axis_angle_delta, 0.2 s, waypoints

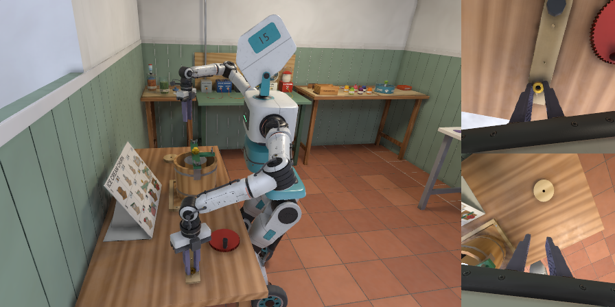R 445 -295 307, 0 0 -100, -51 -86 0, 34. L 379 544 25, -1 0 -100, -89 -46 1, 22. Base. Camera 323 1286 823, -8 -90 -42, -100 7 4

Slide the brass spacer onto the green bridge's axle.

left position: 0.0 0.0 1.3; rotation: -0.05 -0.98 0.22 0.1; gripper: 0.0
